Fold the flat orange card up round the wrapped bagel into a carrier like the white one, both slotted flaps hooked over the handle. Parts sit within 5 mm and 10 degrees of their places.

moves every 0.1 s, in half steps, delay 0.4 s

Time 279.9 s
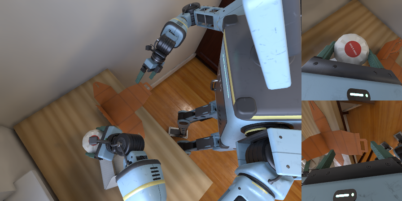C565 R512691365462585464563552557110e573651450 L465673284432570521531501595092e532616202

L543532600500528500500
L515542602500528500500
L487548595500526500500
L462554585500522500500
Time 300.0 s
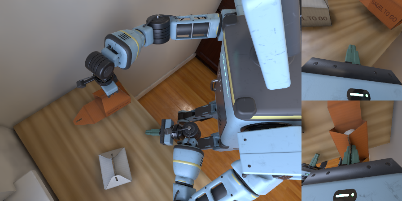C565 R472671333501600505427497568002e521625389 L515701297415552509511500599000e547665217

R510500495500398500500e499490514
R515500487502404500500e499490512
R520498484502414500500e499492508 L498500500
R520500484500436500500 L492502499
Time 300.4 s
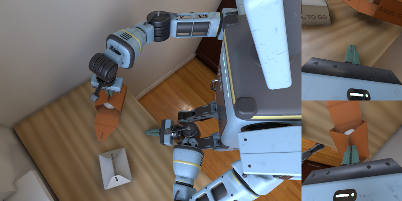C565 R473671332498600505401498489002e521623391 L515701297415553509511500599000e547664217

R511496491500460500500 L480502502
R506500497500480500500 L463504505
R502502498 L449500505
R498512500 L455494506
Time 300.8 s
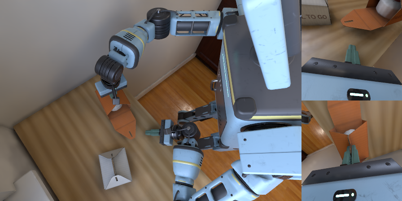C565 R477671330495600504420498441002e521622393 L514701297415552509511500599000e547664217

R498524500 L467482505
R500534500 L483466511500502500500
R502540500 L492452517500506502500
R500538500 L488448527500510502500
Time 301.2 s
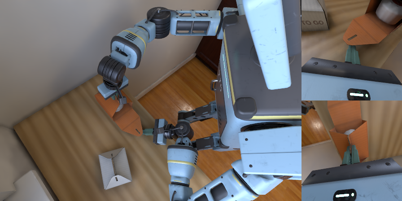C565 R477672329495600503425498434002e521622393 L505701298415552509511500599000e544662217

R500530500 L475448534500514502500
R500516500 L466454539502516504500
L462464541502516504500e467472513
L460472545500516504500
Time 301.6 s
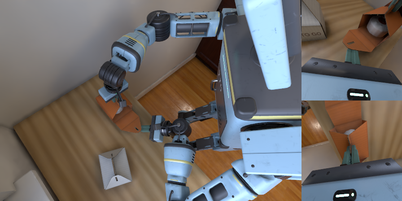C565 R477681329495600503425498434002e522627393 L501690303415552514516500599000e540659218

L460480545500516504500
L457496532502514502500
L456510518502512502500
L471510505
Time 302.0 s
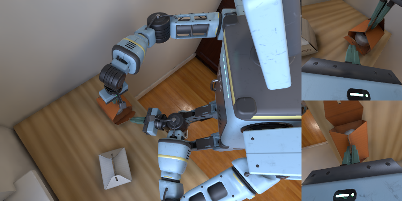C565 R477682329495600503425498434002e522628392 L494684311416550523526501596000e533654222

L490504501
hold
hold
L498500502
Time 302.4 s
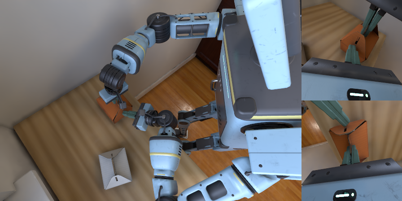C565 R477682329495600503425498434002e522628392 L486684316418548530534501594000e531652222

L496498504
L493496507
L491496507
L489498507
L489498509
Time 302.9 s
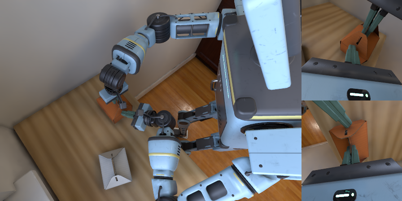C565 R477682329495600503425498434002e522628392 L485684316418548530534501594000e531652223

L491496509
L491496509
L489496509
R502502496500498500500 L487496509
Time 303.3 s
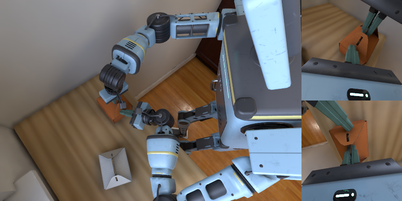C565 R477682329495600503425498434002e522628392 L483684317418548530534501594000e530651224

R500500498500500500500 L502500498
hold
R502500498 L502502498500500500500
hold
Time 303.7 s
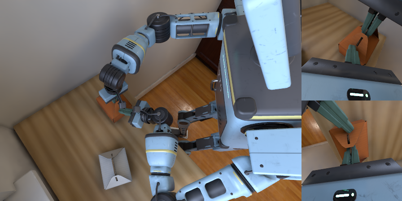C565 R477682330495600504425498434002e522627392 L482683319418549529534501594000e529651226

hold
hold
R500494500500500500537 L512488495
R500484500 L525476488
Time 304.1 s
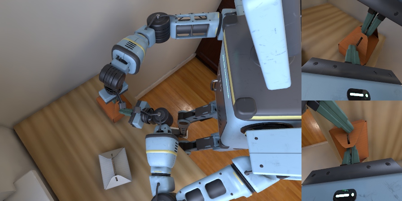C565 R477682330495600504425499434002e522627392 L483683318418548530534501594000e529651225

R500456500 L537466485
R502434500498500502540 L546462482502500500540
R506424505493500509540 L554462477502500500540
R513430511486500517532 L561470471500500500540
R520444520477500528500 L552480475498500500540
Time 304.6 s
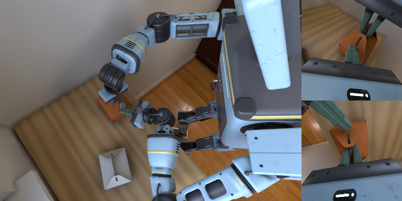C565 R477680330495600503425499434026e522626393 L486680317418548530534501594000e530650223

R526458524469500535500 L538488481500500500527
R526470524469500533500 L521494490500500500500
R522478518475498528500 L508498497
R513488509486498517500
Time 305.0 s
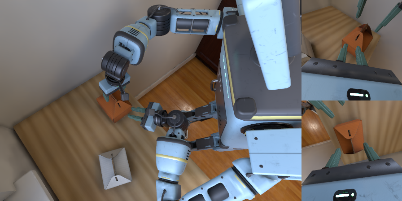C565 R479664331486599496425487435080e523622404 L498673311418548530534500594041e532650218

hold
hold
hold
hold
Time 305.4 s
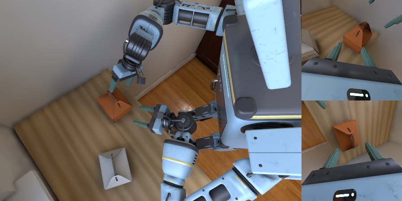C565 R484658336464590477432457440080e529626420 L502672310418548530535500594060e533650217

hold
hold
hold
hold
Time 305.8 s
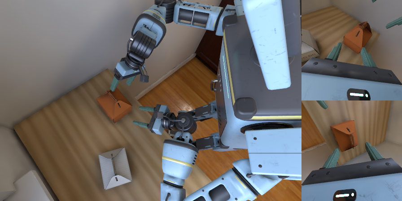C565 R484658336463590476433456440080e530626420 L502672309418548530535500594060e533650217

hold
hold
hold
hold
